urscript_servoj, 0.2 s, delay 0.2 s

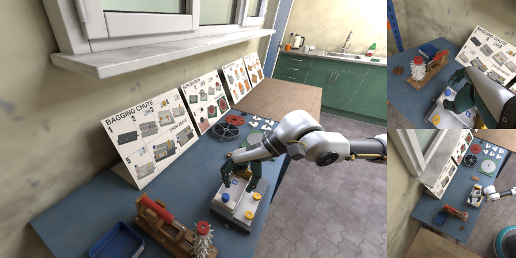R joints 9 64 89 56 -58 36, 489 -575 179, 14 22 -97, 86 -51 1, 42, tips 15 18 124, 24 75 125, 6 75 125, -10 40 66, -22 39 59. Torso joints 376. Base. Camera 688 -276 586, -16 -82 -55, -98 17 4
servoj([0.1599, 1.1247, 1.5522, 0.9814, -1.0175, 0.6330])
rq_move(143)
set_thumb([0.015, 0.018, 0.124])
set_index([0.024, 0.075, 0.125])
set_middle([0.006, 0.075, 0.125])
set_ring([-0.010, 0.040, 0.066])
set_little([-0.022, 0.039, 0.059])
set_torso([0.376])
set_base([0.000, 0.000, 0.0000])

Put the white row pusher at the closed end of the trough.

servoj([0.0714, 1.2089, 1.6237, 1.0226, -0.9676, 0.7219])
rq_move(144)
set_index([0.024, 0.076, 0.125])
set_middle([0.006, 0.076, 0.125])
set_little([-0.021, 0.039, 0.059])
set_base([0.000, 0.000, -0.0001])
